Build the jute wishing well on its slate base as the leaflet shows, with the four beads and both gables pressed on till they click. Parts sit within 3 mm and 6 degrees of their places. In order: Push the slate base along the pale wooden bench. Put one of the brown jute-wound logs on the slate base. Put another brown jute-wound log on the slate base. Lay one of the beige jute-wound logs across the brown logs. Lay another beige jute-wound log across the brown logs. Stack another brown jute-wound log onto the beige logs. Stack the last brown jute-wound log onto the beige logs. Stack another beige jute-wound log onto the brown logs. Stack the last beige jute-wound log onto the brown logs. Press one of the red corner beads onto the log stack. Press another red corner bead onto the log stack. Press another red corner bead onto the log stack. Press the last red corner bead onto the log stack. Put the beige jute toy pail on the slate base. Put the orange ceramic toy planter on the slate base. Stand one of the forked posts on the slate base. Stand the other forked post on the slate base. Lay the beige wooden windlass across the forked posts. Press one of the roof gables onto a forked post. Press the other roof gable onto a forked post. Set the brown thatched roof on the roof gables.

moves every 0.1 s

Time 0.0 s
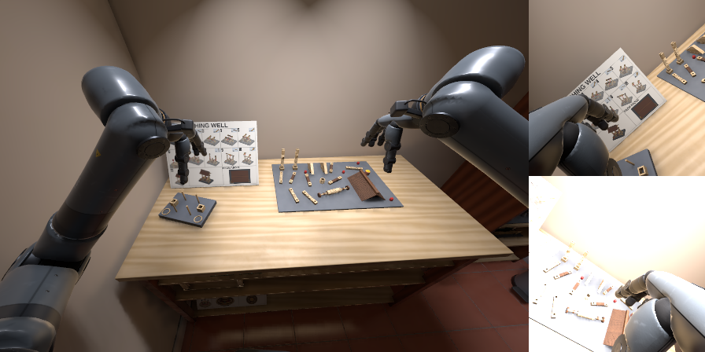C541 R571566346500600499505501600096t517487622i529606624m506607625r482607621e619562259 L450570342500600500494500400096t517513622i529394623m506393625r482393621e396588285 E503541

hold
E492500
E471501
E440501
E408502
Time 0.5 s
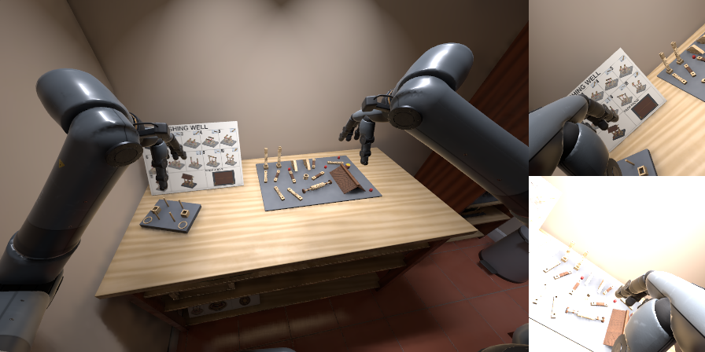C541 R552566356500600499490501600096t517487622i529606624m506607625r482607621e613562277 L434570334500600500509500400096t517513622i529394623m506393625r482393621e388588269 E494541

E380502
E360502
E350503
E351503
E364503
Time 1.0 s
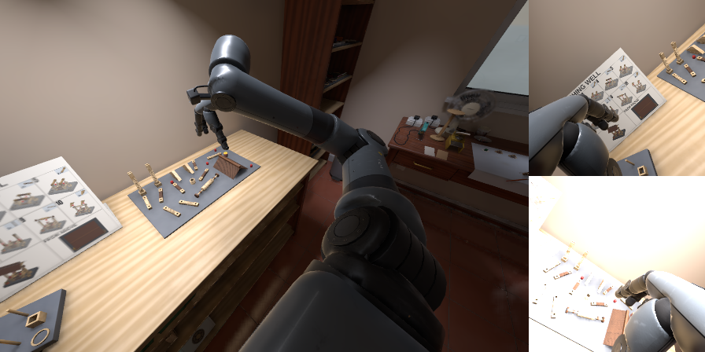C542 R449566359500600499425501566096t517487622i529606624m506607625r482607621e547562344 L378570262500600500575500434096t517513622i529394623m506393625r482393621e389588184 E451542

E387502
E418501
E453501
hold
hold
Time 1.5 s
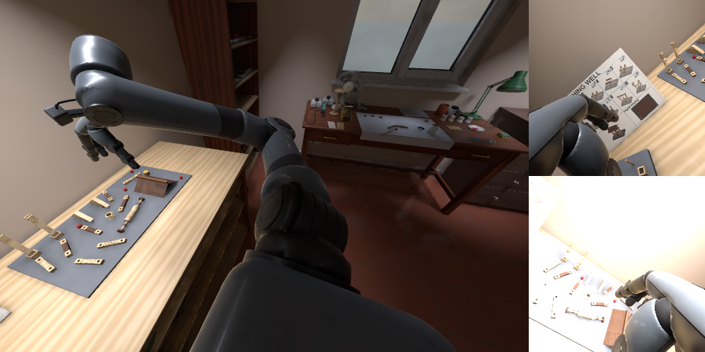C542 R406565335500600499406501535096t517487622i529606624m506607625r482607621e504562355 L373570219500600500593500464096t517513622i529394623m506393625r482393621e412588149 E430542

hold
hold
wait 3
B500500495
B500500488
B500500478
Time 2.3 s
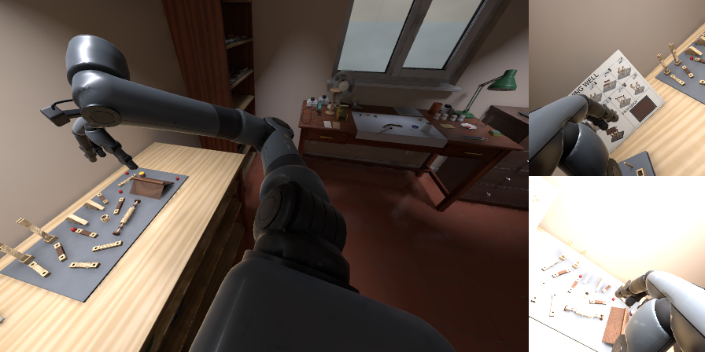C542 R406565334501600499406501535096t517487622i529606624m506607625r482607621e502562355 L373570218500600500593500465096t517513622i529394623m506393625r482393621e413588149 E430542

R501500501 B500500470
B500500462
R501500501 L501500502 B500500455
R501500501 B500500449
B500500443
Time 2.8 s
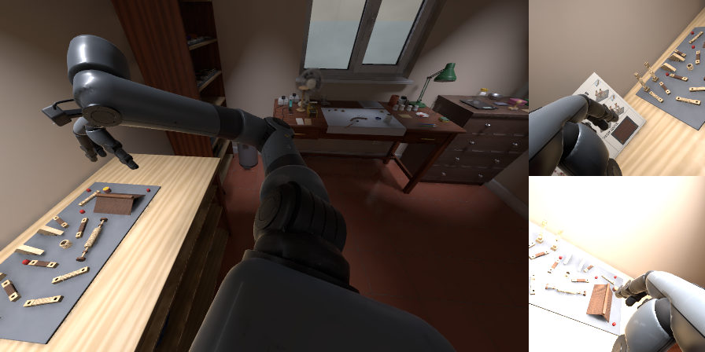C542 R406565335501600499406501535096t517487622i529606624m506607625r482607621e501562355 L373570219500600500593500464096t517513622i529394623m506393625r482393621e414588147 E430542

L500499500 B500500437
B500500432
B500500428
L501500501 B500500424
R501499500 B500500420
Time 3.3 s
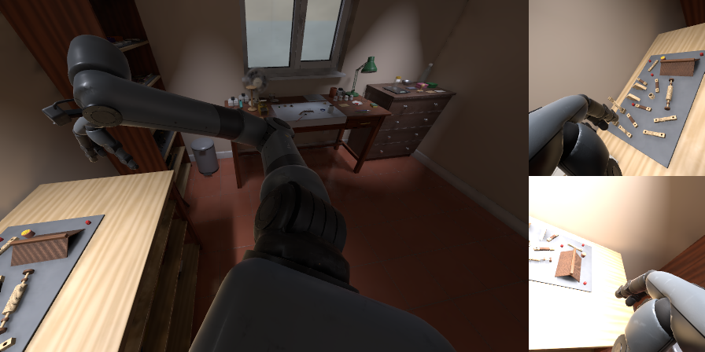C542 R406565335501600499406501535096t517487622i529606623m506607625r482607621e503562355 L373570219500600500593500465096t517513622i529394623m506393625r482393621e412588149 E430542

B500500418
R501500500 B500500416
R501500500 B500500415
B501500417
B501500418
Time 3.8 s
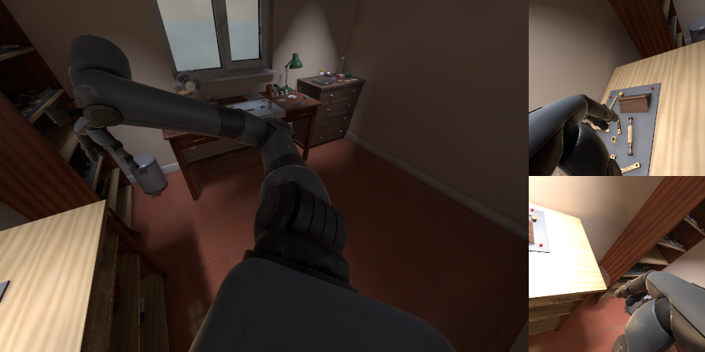C542 R406565335500600499406501535096t517487622i529606623m506607625r482607621e504562355 L373570219500600500593500464096t517513622i529394623m506393625r482393621e412588149 E430542

B500500420
B500500422
B500500425
B500500430
B500500435
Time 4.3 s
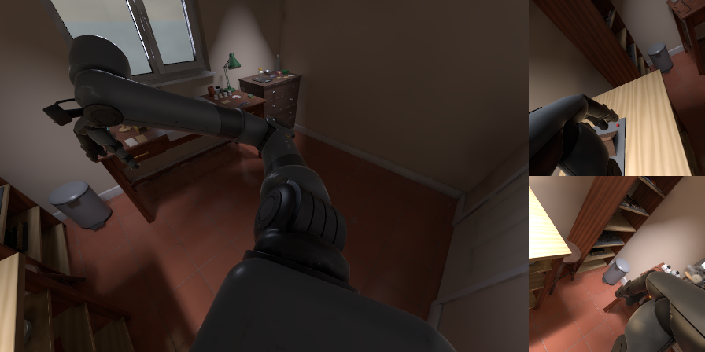C542 R406565335500600499406501535096t517487622i529606623m506607625r482607621e500562355 L373570219500600500593500464096t517513622i529394623m506393625r482393621e414588147 E430542

B500500442
R499500499 B500500448
L500500499 B500500456
B500500463
L500500498 B500500470
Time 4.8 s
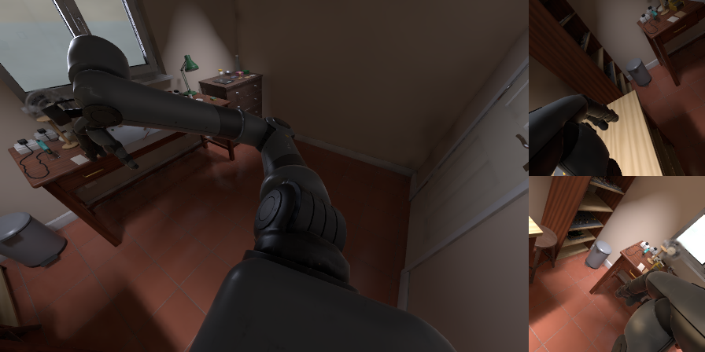C542 R406565335500600499406501535096t517487622i529606623m506607625r482607621e502562355 L373570219500600500593500465096t517513622i529394623m506393625r482393621e413588148 E430542

B500500477
R500500499 B500500486
R499500498 L500500499 B500500494
B504500498
B512500497
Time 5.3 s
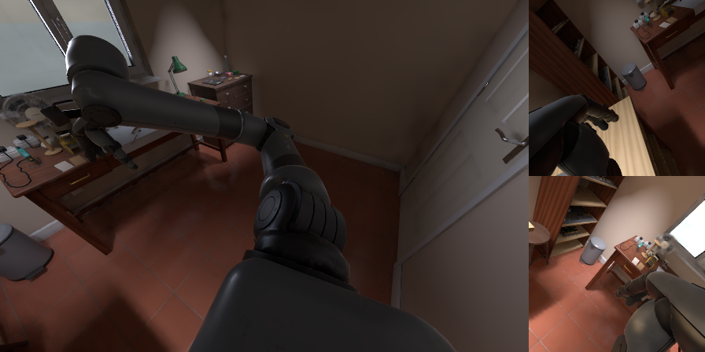C542 R405565334500600499406500535096t517487622i529606623m506607625r482607621e503562355 L373569218499600500593501465096t517513622i529394623m506393625r482393621e412588149 E430542

L498500500 B521500494
B529500491
B538500488
B545499485
B552499482
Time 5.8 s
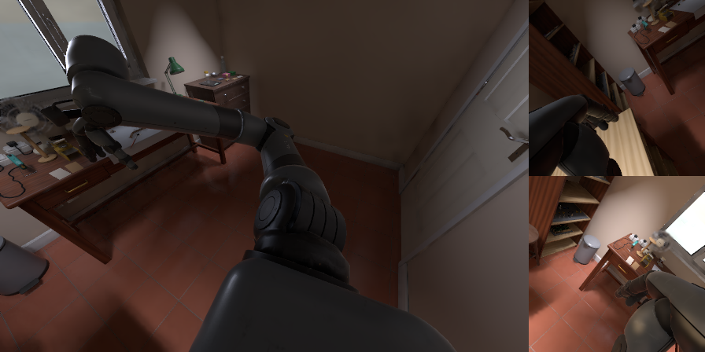C542 R406565334500600499406500535096t517487622i529606624m506607625r482607621e504562354 L373569218500600500593501465096t517513622i529394623m506393625r482393621e415588147 E430542

B558499481
B562499482
B565499479
B569499478
R500500501 L500500501 B570498478
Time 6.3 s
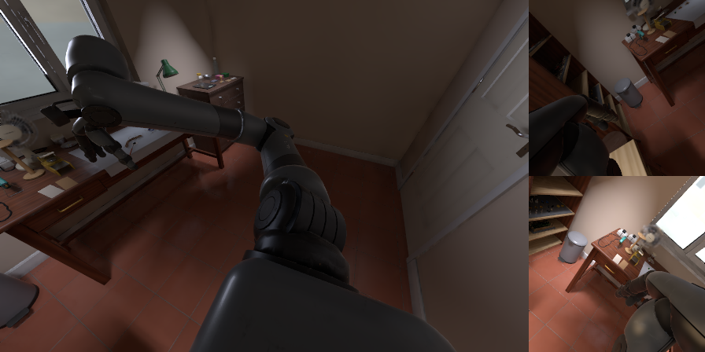C542 R406565334500600499406501535096t517487622i529606623m506607625r482607621e505562354 L373569218500600500593500465096t517513622i529394623m506393625r482393621e416588147 E430542

B569498477
R501500501 B569498478
B567499481
B563499482
R500499499 B558499482
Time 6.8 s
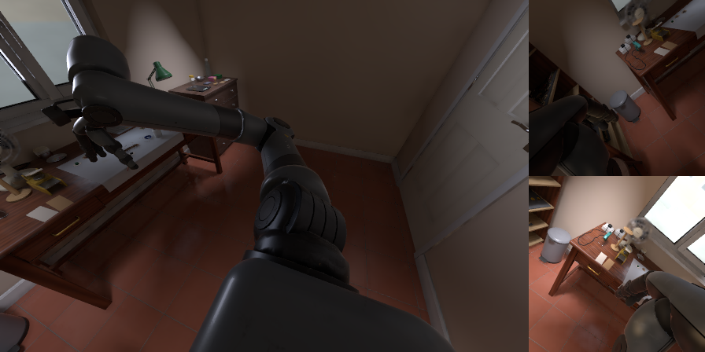C542 R406566334501600499406501535096t517487622i529606623m506607625r482607621e506562354 L373570218500600500593500464096t517513622i529394623m506393625r482393621e416588147 E430542

L501500499 B552499483
B545499486
B539499488
B531500491
B522500494
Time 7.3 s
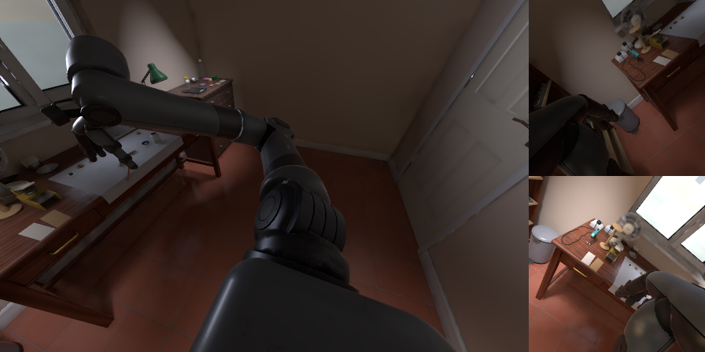C542 R406566334501600499406501535096t517487622i529606623m506607625r482607621e505562354 L373570218500600500593500464096t517513622i529394623m506393625r482393621e414588148 E430542

B512500496
B504500499
B501500505
B501500514
B502500525
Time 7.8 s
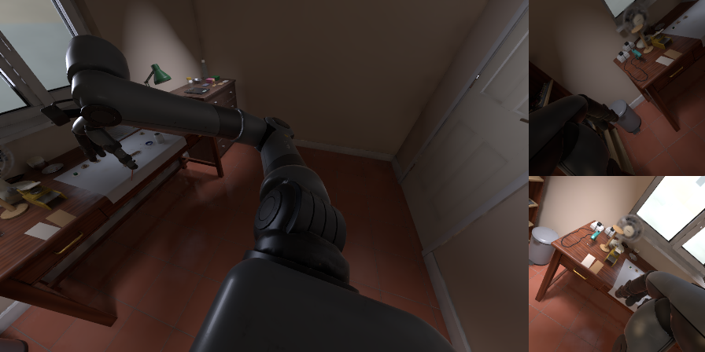C542 R405565334500600499406500535096t517487622i529606623m506607625r482607621e502562355 L373569218499600500593501465096t517513622i529394623m506393625r482393621e411588149 E430542

R497501499 L498501499 B503500535
R498500498 B504500543
L500500498 B505500550
B506500556
R500500499 L500500499 B507500563
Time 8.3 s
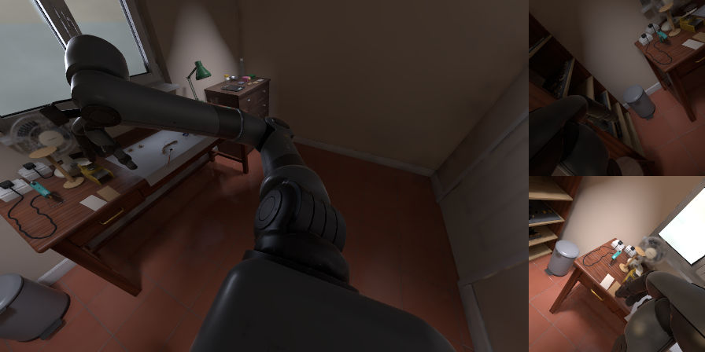C542 R405565334500600499406501535096t517487622i529606623m506607625r482607621e506562355 L373569218500600500593500465096t517513622i529394623m506393625r482393621e410588151 E430542

B507500569
R498500499 B507500574
B508500578
B509500581
B509500583
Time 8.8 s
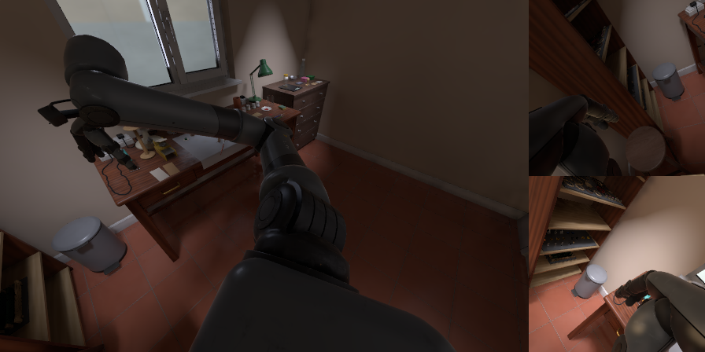C542 R405565334500600499406501535096t517487622i529606623m506607625r482607621e507562355 L373570218500600500593500465096t517513622i529394623m506393625r482393621e410588151 E430542

B508500583
B508501583
L501499499 B508501582
B508501579
B508500576
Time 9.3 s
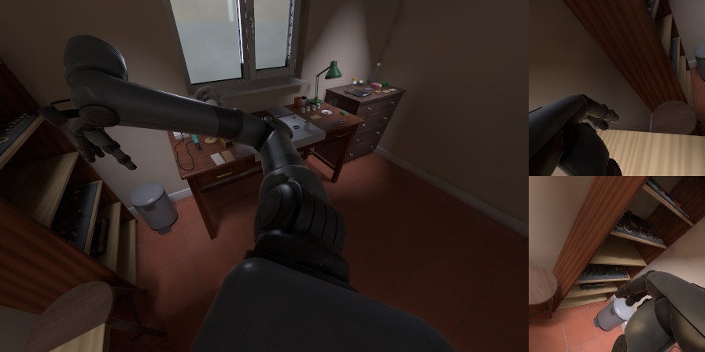C542 R405565334501600499406501535096t517487622i529606623m506607625r482607621e507562355 L373570218500600500593500465096t517513622i529394623m506393625r482393621e411588151 E430542

B508500571
R501500500 B507500565
B506500559
B505500552
B505500545
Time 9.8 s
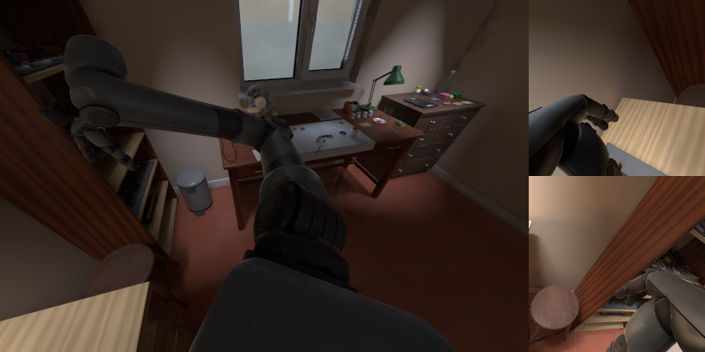C542 R405565334501600499406501535096t517487622i529606623m506607625r482607621e505562355 L373570218500600500593500464096t517513622i529394623m506393625r482393621e411588150 E430542

R501500501 L501500501 B504500535
B503500527
B502500517
R502499501 L501499502 B501500508
hold
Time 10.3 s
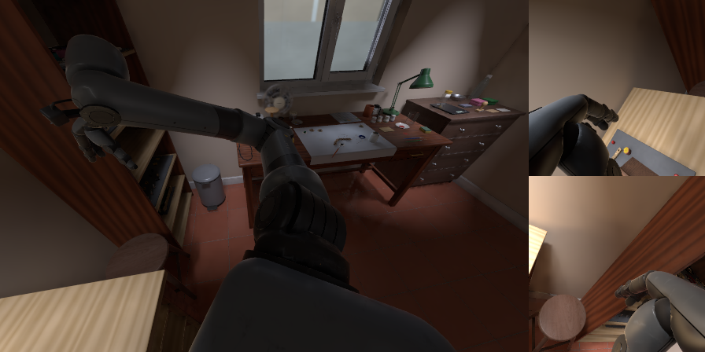C542 R406565334501600499406501535096t517487622i529606623m506607625r482607621e503562355 L373570218500600500593500464096t517513622i529394623m506393625r482393621e412588149 E430542

hold
hold
hold
hold
E502500
E514499
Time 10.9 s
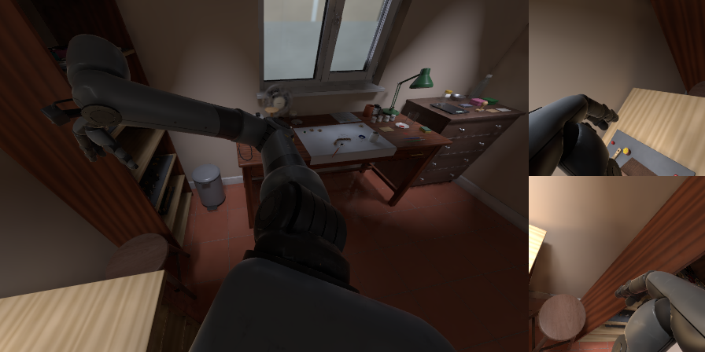C542 R406565334500600499406501535096t517487622i529606623m506607625r482607621e503562355 L373570219500600500593500464096t517513622i529394623m506393625r482393621e412588149 E430542

E534499
E560498
E587498
E612497
E634497
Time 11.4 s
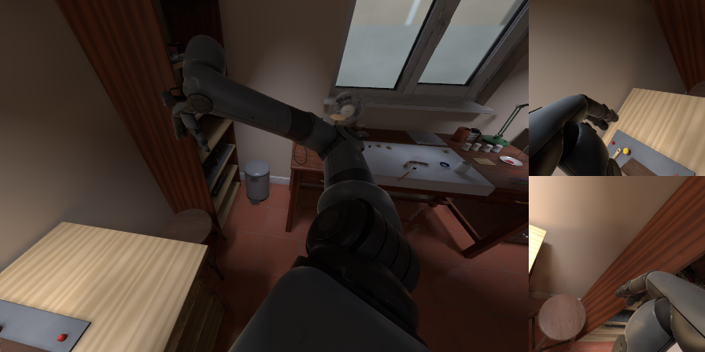C542 R456566362500600499428501569096t517487622i529606623m506607625r482607621e553562342 L380570268500600500571500430096t517513622i529394623m506393625r482393621e387588189 E454541

E651497
E665496
E673496
E676496
E674496
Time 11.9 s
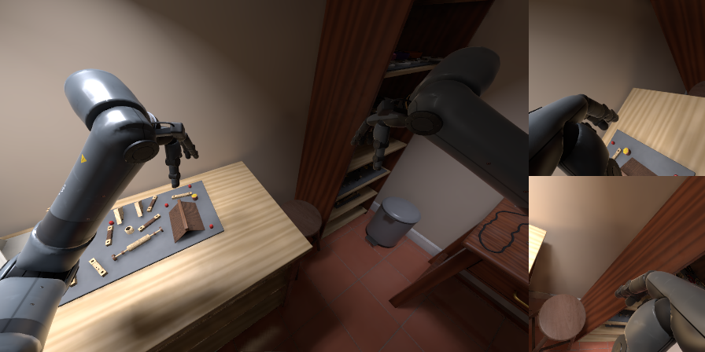C540 R577566342499600499511501599096t517487622i529606623m506607625r482607621e621562253 L456570345500600500489500401096t517513622i529394623m506393625r482393621e399588290 E506540

E666496
E654497
E637497
E615497
E591498
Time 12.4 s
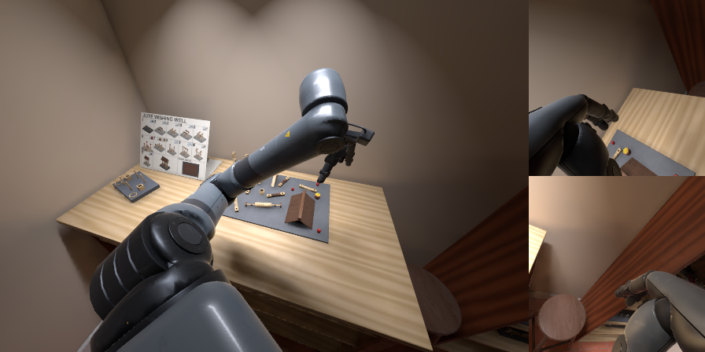C539 R634566253499600500577501564096t517487622i529606623m506607625r482607621e603563158 L549571339500600500422500437096t517513622i529394623m506393625r482393621e470589340 E550539

E564499
hold
hold
hold
hold
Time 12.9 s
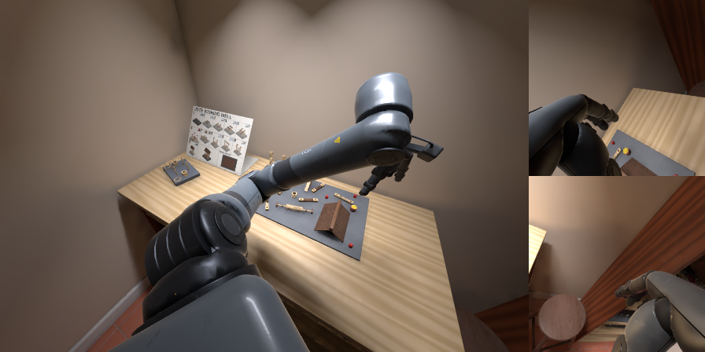C539 R636566229499600500587501550096t517487622i529606623m506607625r482607621e589563141 L568571328500600500413500451096t517513622i529394623m506393625r482393621e490589343 E560539

hold
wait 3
L499502504499499500500
L495507512497496502500
L490513523495493503500e484504500
L484519534494490504500e474505501
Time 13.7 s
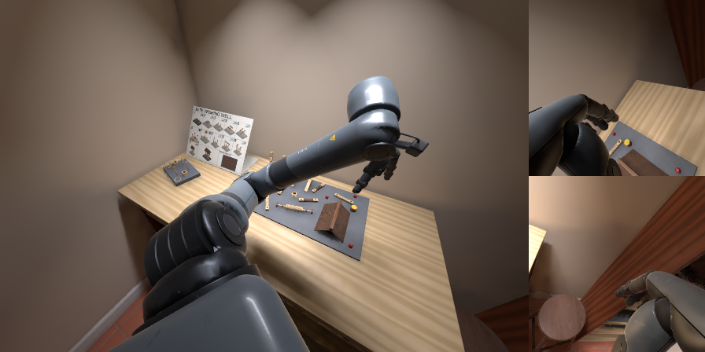C539 R636567229499600500587501550096t517487622i529606623m506607625r482607621e589563141 L565575335498600495417495445096t517513622i529394623m506393625r482393621e486590343 E560539

L476525544492487505500e467506500
L467529551490484506500e461506498
L459532555490482507500e456504496
L450532557490480507500e453500494
L442530556491479507500e451496493
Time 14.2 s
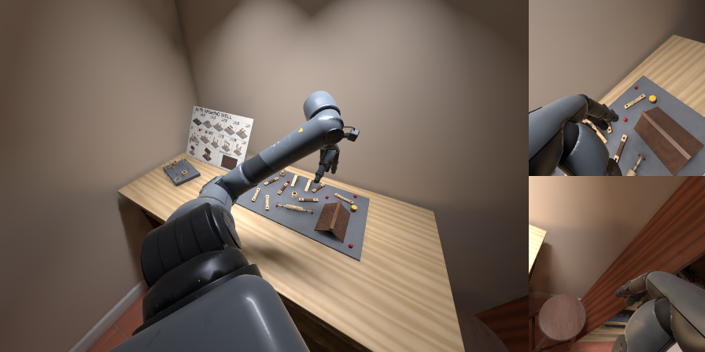C539 R636567229499600500587501550096t517487622i529606623m506607625r482607621e589563141 L543591363491596474441474424096t517513622i529394623m506393625r482393621e464593341 E560539

L437526553492479506500e452492492
L433522549494479506500e454488491
L433515543495481506500e458484490
L436509537496483506500e463481491
L442504530498485505500e467480491
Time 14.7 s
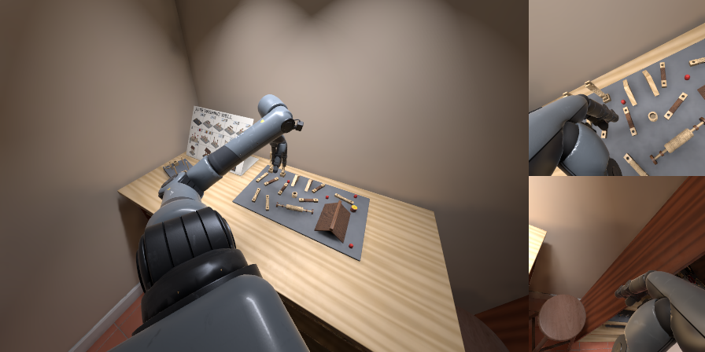C539 R636566229499600500587501550096t517487622i529606623m506607625r482607621e590563141 L509600387494591460474460412096t517513622i529394623m506393625r482393621e441586336 E560539

L450500524499487504500e473482492
L459497518499489503500e480485493
L470496513500492502500e486487495
L481497508500495502500e491491497
L491499504e496495499
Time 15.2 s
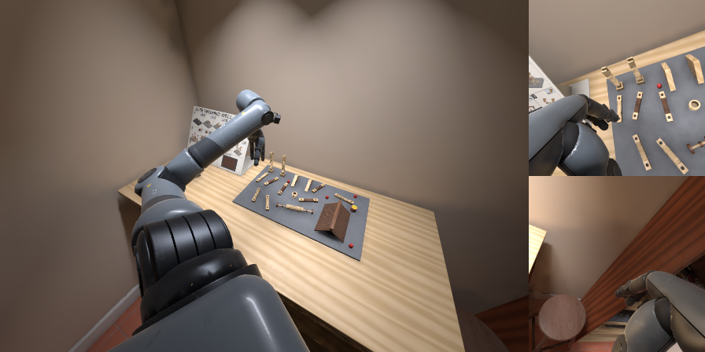C539 R636566229499600500587501550096t517487622i529606623m506607625r482607621e590563141 L492599395497591458489458410096t517513622i529394623m506393625r482393621e431578333 E560539

L498500501
hold
hold
hold
L497501502501498500500
L482504512501490500500
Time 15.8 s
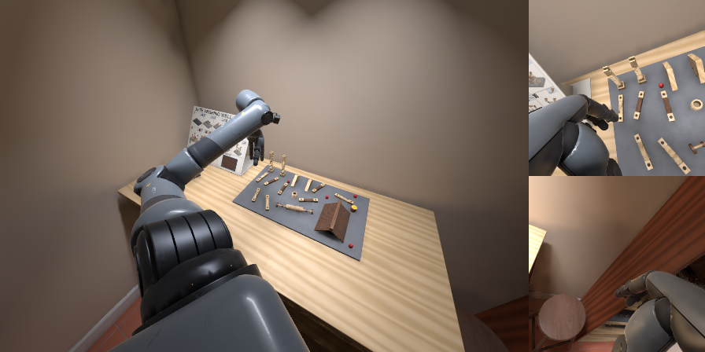C539 R636567229499600500587501550096t517487622i529606623m506607625r482607621e589563141 L491599396497591459490458410096t517513622i529394623m506393625r482393621e430578333 E560539

L455510527502478501500e488499491
L422515539505465502500e481496486
R499499501 L392516543508455504500e476493481
L370513536510450507500e475492478
L364506521511452509500e476491478
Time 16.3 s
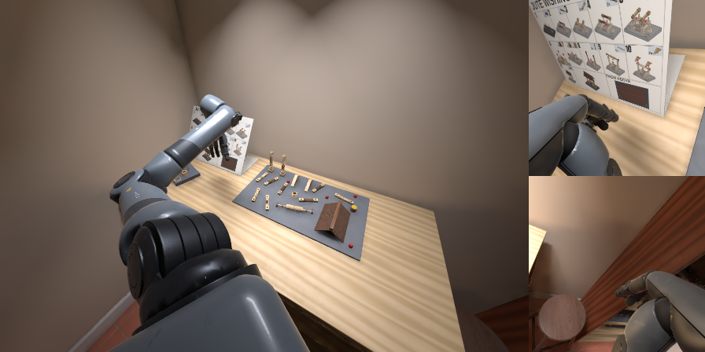C539 R636566229499600500587501550096t517487622i529606623m506607625r482607621e590563141 L446606415516595473552468421096t517513622i529394623m506393625r482393621e420576325 E560539

L378499507511460510500e480491480
R500500498 L409495499509471509500e486493485
L450496497505484506500e492495491
L483498498
L498499500
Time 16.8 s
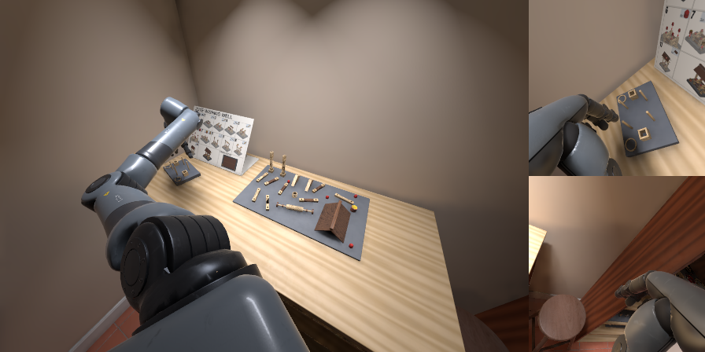C539 R636566229499600500587501550096t517487622i529606623m506607625r482607621e590563141 L406605418514599492585484449096t517513622i529394623m506393625r482393621e414572319 E560539

hold
R500500500 L500500500
hold
hold
L500500499
R500500501 L499500499
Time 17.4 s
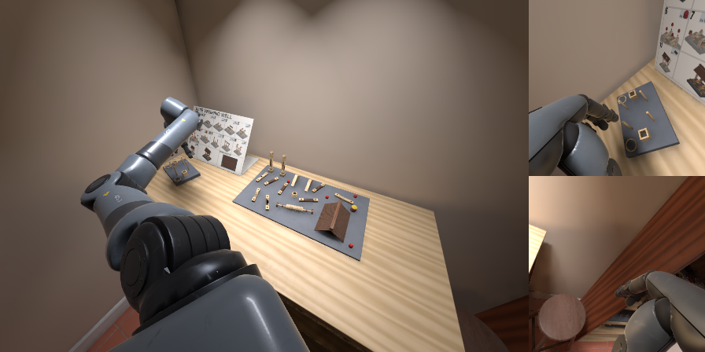C539 R636566229499600500587501550096t517487622i529606623m506607625r482607621e589563141 L406605418513599492585484449096t517513622i529394623m506393625r482393621e414572319 E560539

hold
hold
hold
L500500500t502499501i500499499
Lt527482503i501490496m500494499r500498500
Lt554453493i502481490m500481496r499489496
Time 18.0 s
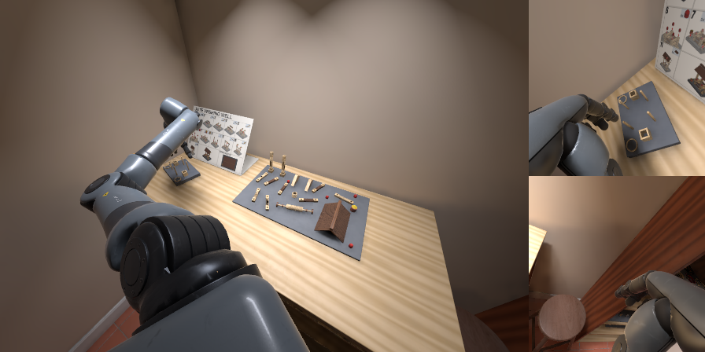C539 R636566229499600500587501550096t517487622i529606623m506607625r482607621e590563141 L406605417513599492585484449096t518512622i529394623m506393625r482393621e414572319 E560539

Lt558424474i504469478m500467488r498476488
Lt527410456i503473477m500467484r497473484
R500500499 L501500500t493426458i502482483m500478486r497476482
Lt479457475m500490491
Lt484484492i500498498m500495495
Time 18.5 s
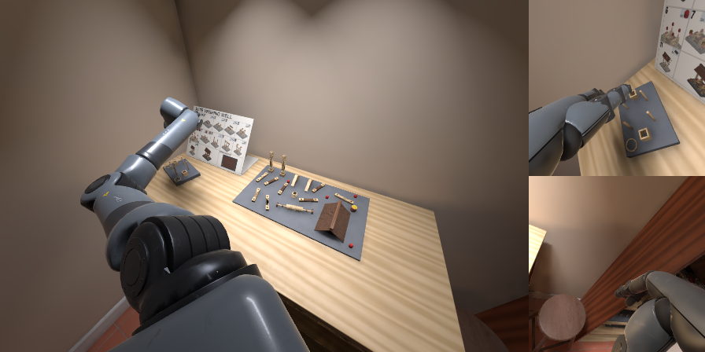C539 R636566229499600500587501550096t517487622i529606623m506607625r482607621e589563141 L406605418514599492585484449032t569404577i533358597m506353607r479360601e414573319 E560539

Lt493499503i499506506m500515510r500503503
Lt493509512i498513513m500568518r504537520
Lt486516516i497525520m500603487r508587508
Lt477517514i498522515m500588452r508598465
Lt480513508i498514509m500543442r505566443
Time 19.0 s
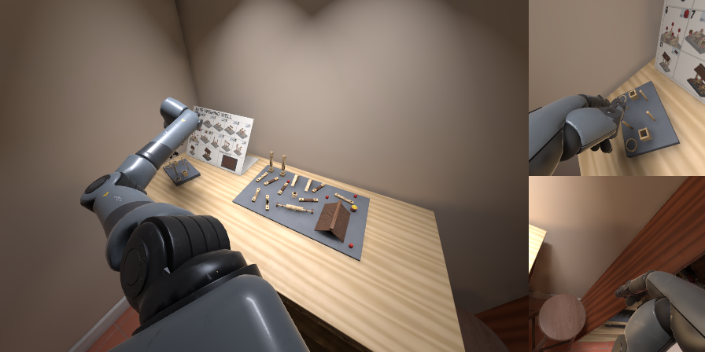C539 R636566229499600500587501550096t517487622i529606623m506607625r482607621e589563141 L406606418514599492585484449000t549414591i531380616m506452600r486442609e414573319 E560539

Lt488507503i499509505m500508466r501522454
Lt494505501i499506503r500501483
Lm500500496r500500494
L500502500t498502500m500500498r500499495
L501509500r500499496
